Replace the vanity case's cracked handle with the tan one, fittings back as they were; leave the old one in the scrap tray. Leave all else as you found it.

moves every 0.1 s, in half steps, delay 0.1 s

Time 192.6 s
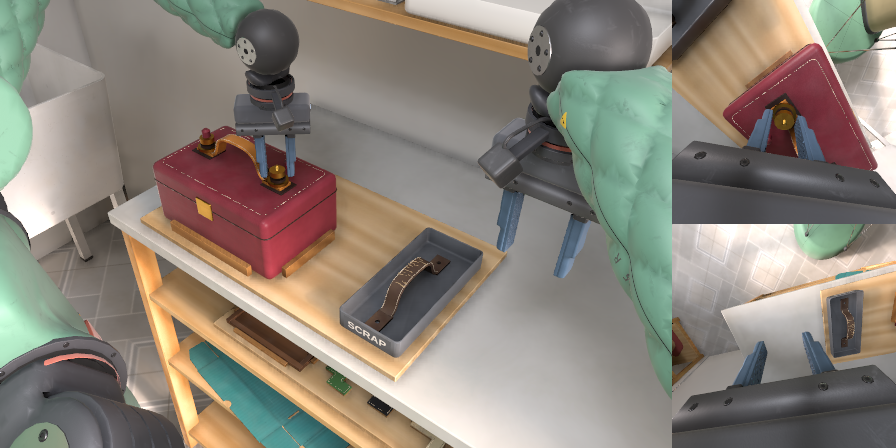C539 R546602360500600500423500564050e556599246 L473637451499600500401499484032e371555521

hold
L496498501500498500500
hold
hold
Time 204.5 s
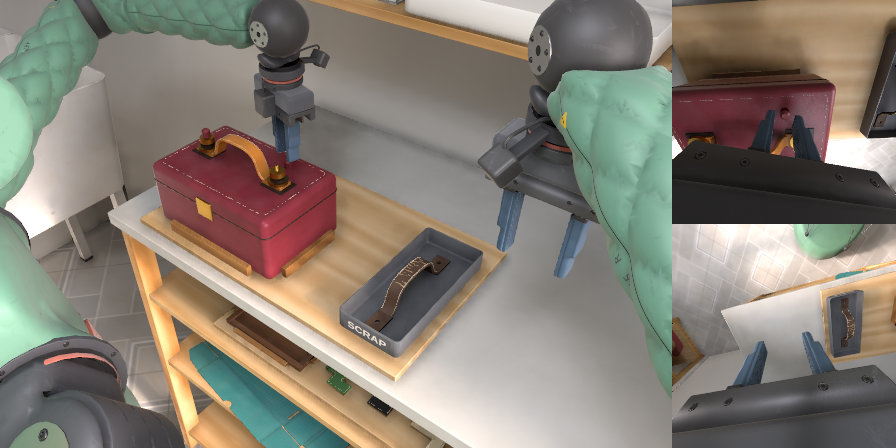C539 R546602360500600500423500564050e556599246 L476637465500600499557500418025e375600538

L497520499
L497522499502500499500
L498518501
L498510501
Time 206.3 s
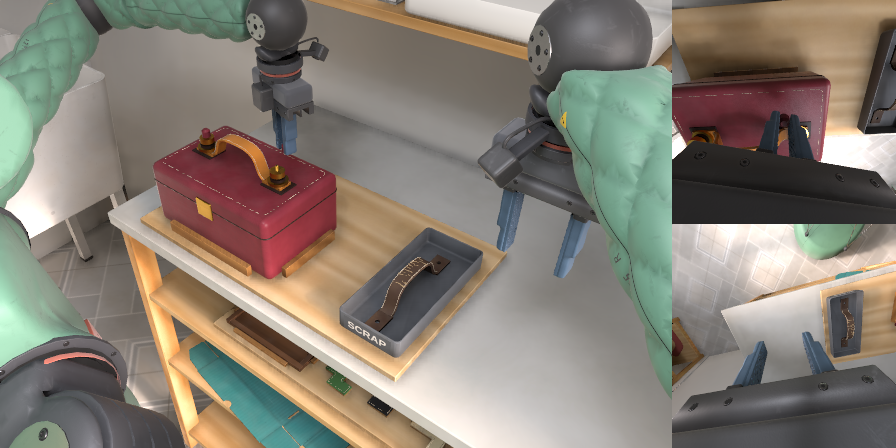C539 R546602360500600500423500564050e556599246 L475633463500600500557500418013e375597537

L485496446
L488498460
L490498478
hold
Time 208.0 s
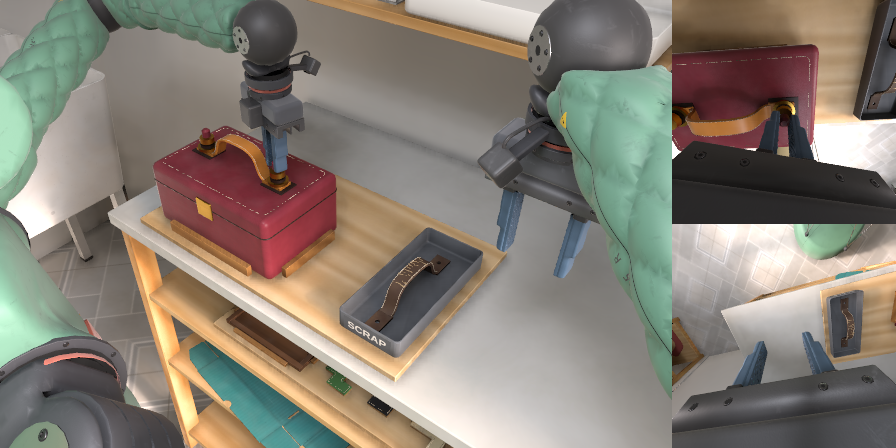C539 R546602360500600500423500564050e556599246 L473634451500600500557500418013e381596536

L498498501
L496498499
L496498499
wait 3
L498498501500500500510
L498498501500500500507
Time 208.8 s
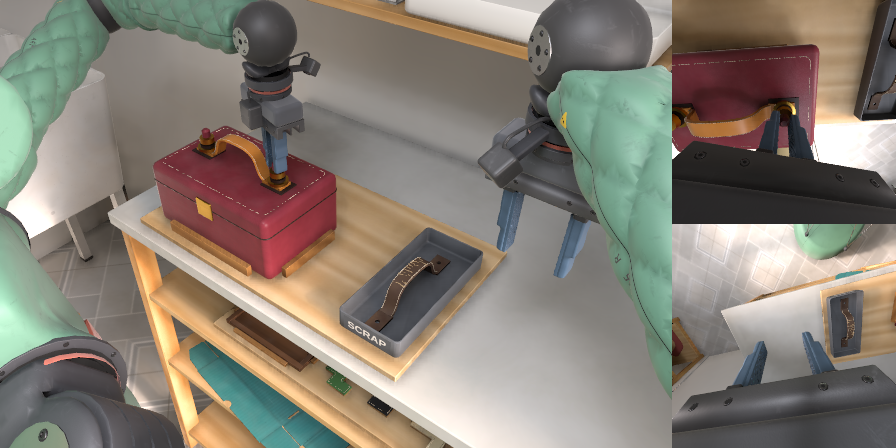C539 R546602360500600500423500564050e556599246 L473634451500600500557500418013e381596536

hold
hold
L496496499
L496486499
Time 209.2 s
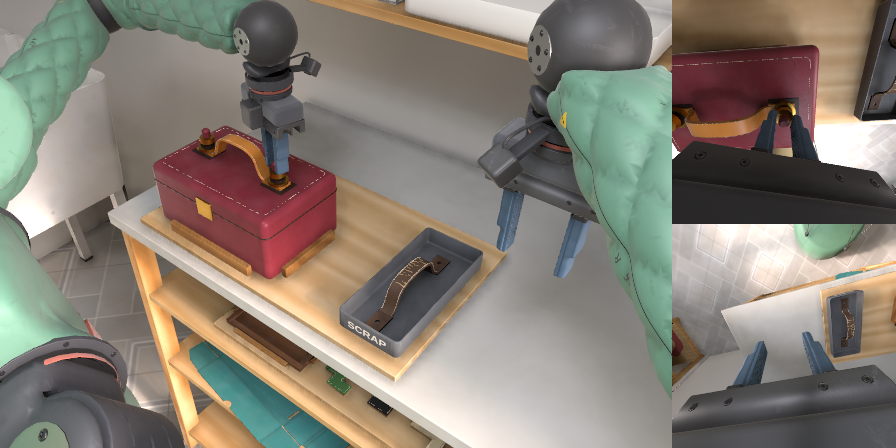C539 R546602360500600500423500564050e556599246 L473635451500600500557500418020e381596536

L497472499
L497474499
hold
hold
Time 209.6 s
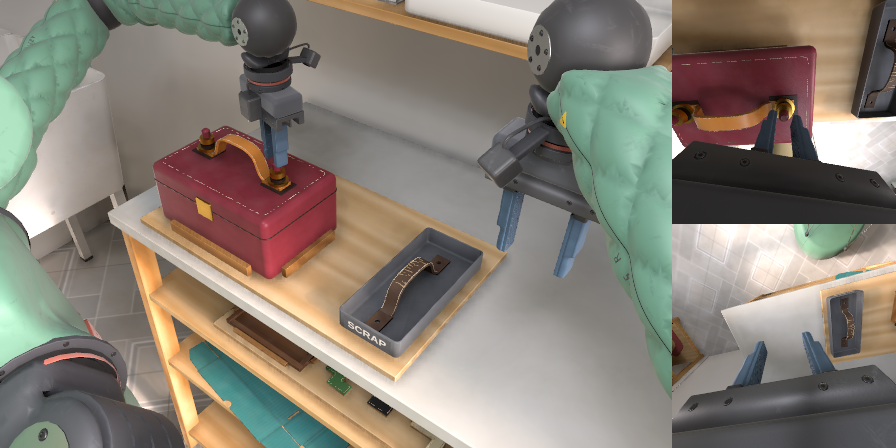C539 R546602360500600500423500564050e556599246 L472631451500600500557500418020e382594536

L498498501500500500479
L498498501
hold
hold
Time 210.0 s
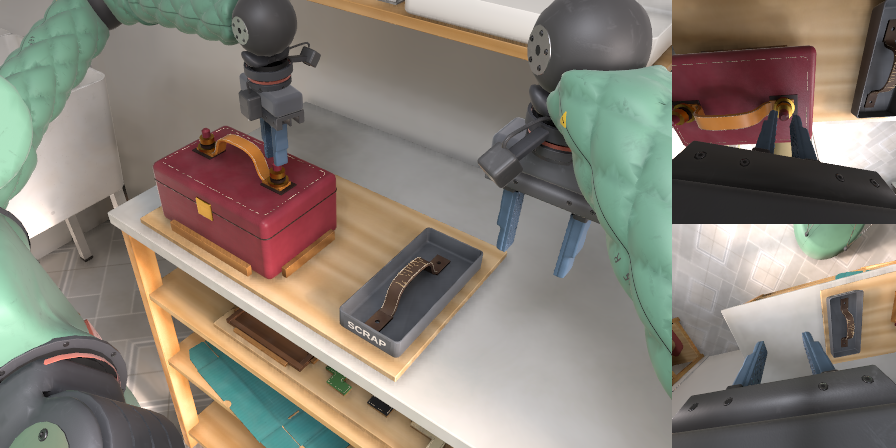C539 R546602360500600500423500564050e556599246 L473631451500600500557500418008e382594536

hold
L496506501
L496518501
L496524501
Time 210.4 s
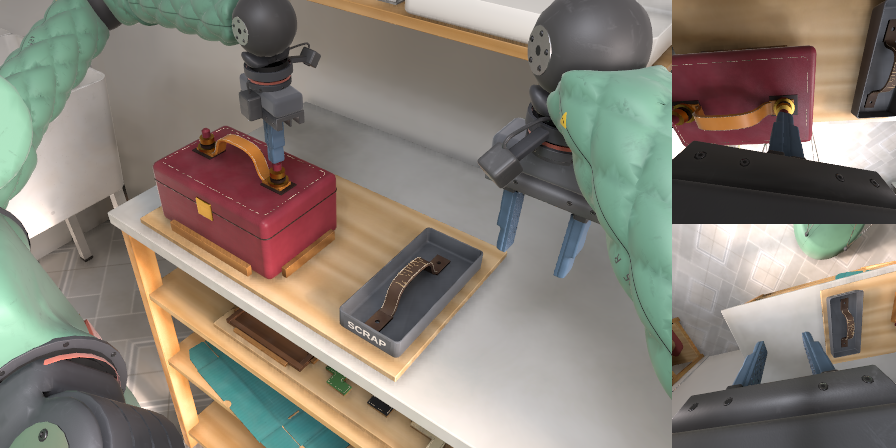C539 R546602360500600500423500564050e556599246 L473631451500600500557500418000e382595536

L498528501
L498532501500500500500
L498530501
L496520501
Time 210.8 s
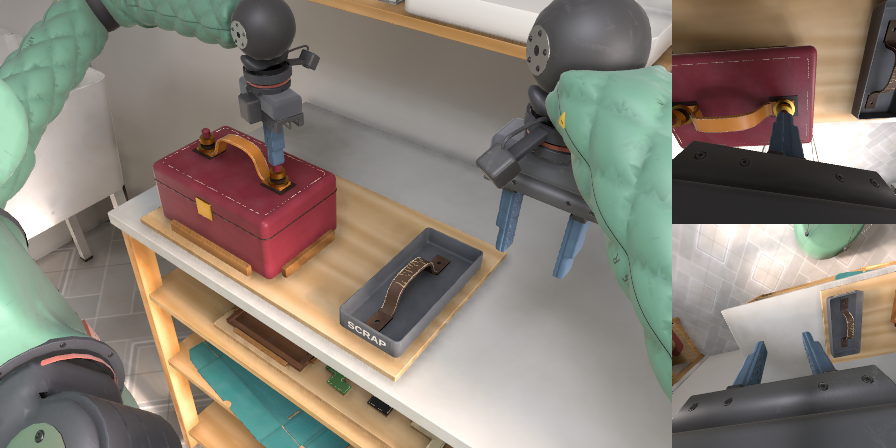C539 R546602360500600500423500564050e556598246 L473632451501600500557500418000e382596536

L496508501
L496498501e502498499
L496488499e503490497
L497486499
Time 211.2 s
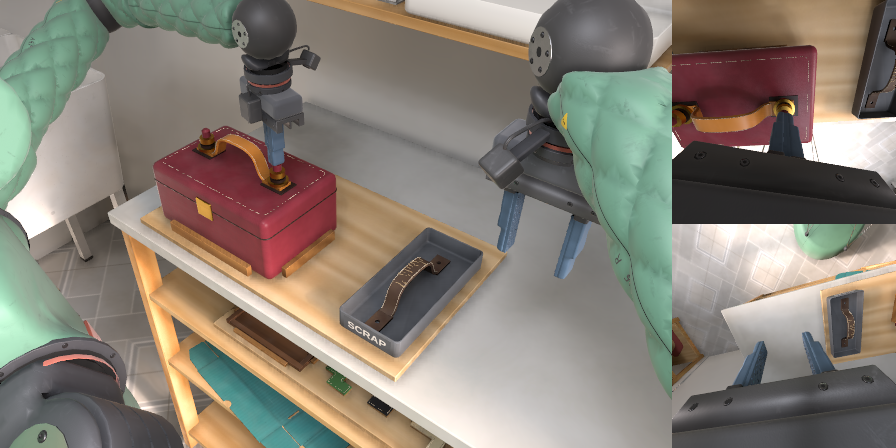C539 R546603361500600500423500564050e556599247 L473632451500600500557500418000e381595536

hold
hold
hold
L496480501
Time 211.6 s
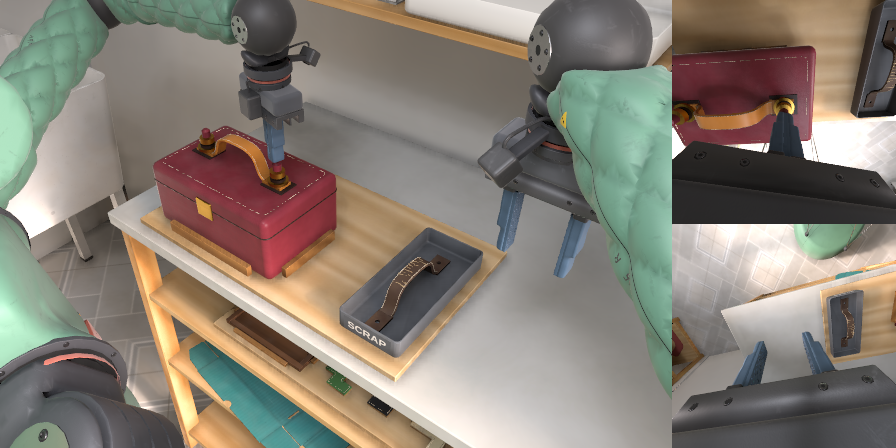C539 R546602360500600500423500564050e556599246 L473630451500600500557500418000e381594536

L496462499500500500540
L492444494500500500540
L487432487500500500540
L476436474500500500540e502462489
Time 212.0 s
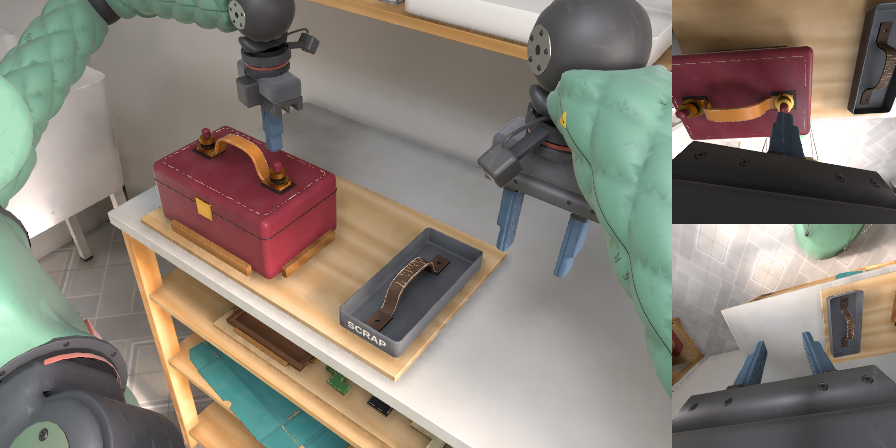C539 R546602360500600500423500564050e556599246 L472623451500600500557500418000e382591535

L467446461500500500540
L460452452500500500540
L458458453500500500528
L466466463
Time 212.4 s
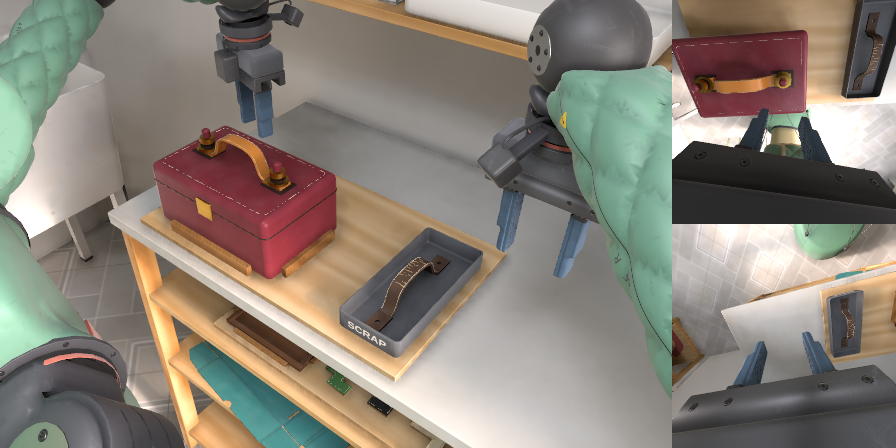C539 R546602360500600500423500564050e556599246 L466612443500600500557500418050e382582532

L477478476
L488490489
L494496496
hold
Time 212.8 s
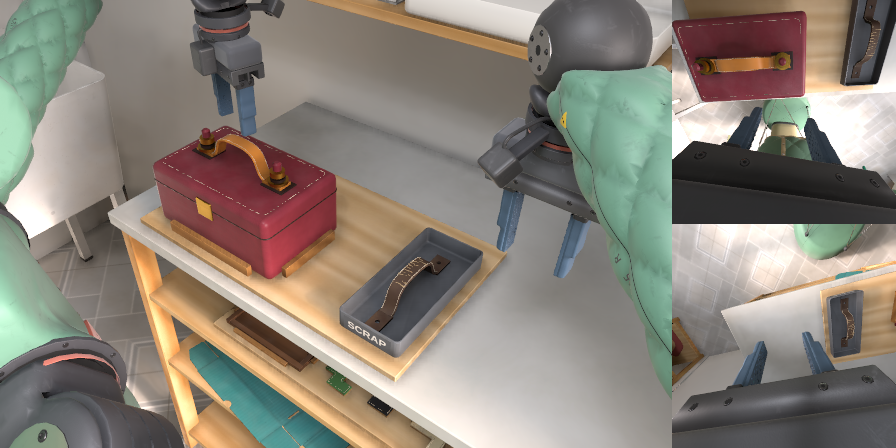C539 R546602360500600500423500564050e556599246 L461607437500600500557500418060e382578531

hold
hold
hold
hold
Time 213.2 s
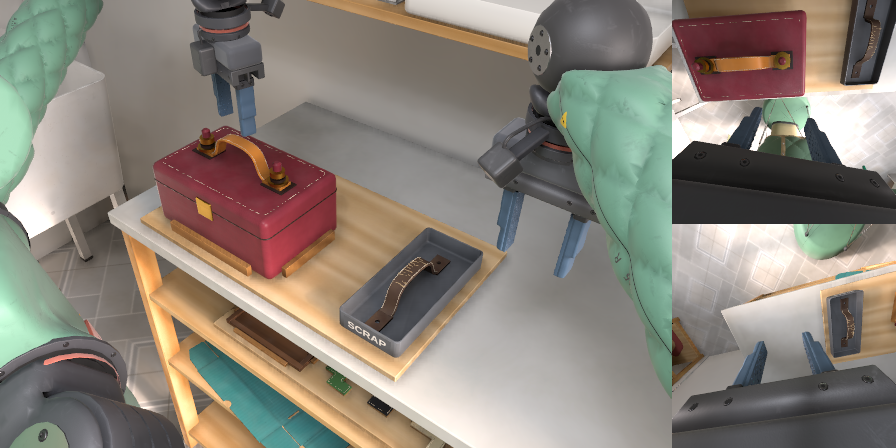C539 R546602360500600500423500564050e556599246 L461607437500600500557500418060e382578531

hold
hold
hold
hold
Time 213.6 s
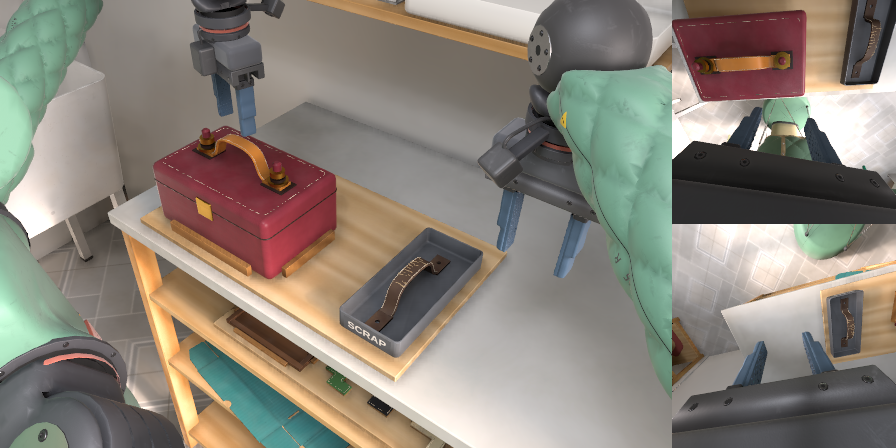C539 R546602360500600500423500564050e556599246 L461607437500600500557500418060e382578531

done
